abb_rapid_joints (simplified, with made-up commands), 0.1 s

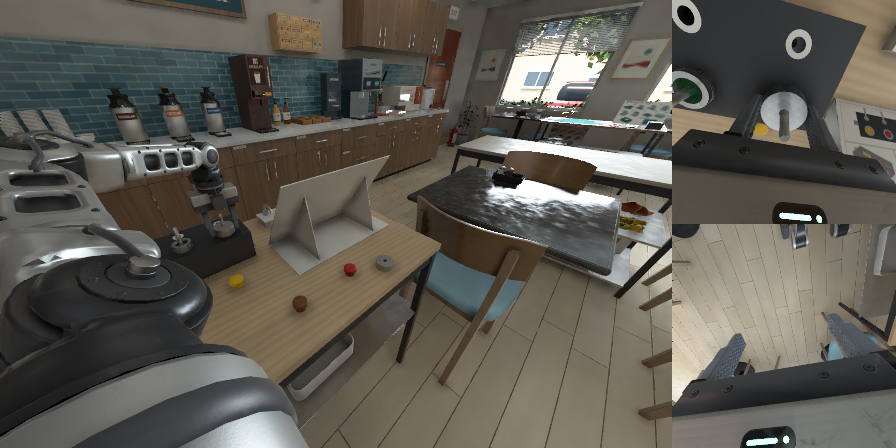R joints -6 137 42 99 -36 105 -142, 311 -256 445, 0 0 -100, 0 100 0, 110. L joints 56 106 -72 71 103 -79 -126, 224 691 120, 0 0 -100, 100 -3 0, 55. Torso joints 385. Base. Head 48 32. Camera 100 66 479, 57 63 -54, 74 -67 0
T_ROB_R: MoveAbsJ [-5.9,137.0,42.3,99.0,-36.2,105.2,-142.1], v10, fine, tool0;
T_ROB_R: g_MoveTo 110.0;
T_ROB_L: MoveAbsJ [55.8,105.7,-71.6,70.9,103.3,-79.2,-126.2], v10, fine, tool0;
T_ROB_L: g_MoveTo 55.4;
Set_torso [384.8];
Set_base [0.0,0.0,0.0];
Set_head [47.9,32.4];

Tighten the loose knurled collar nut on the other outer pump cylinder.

T_ROB_L: MoveAbsJ [55.8,105.7,-71.7,70.9,103.3,-79.2,-127.2], v10, fine, tool0;
T_ROB_L: g_MoveTo 44.6;
Set_head [47.7,32.4];
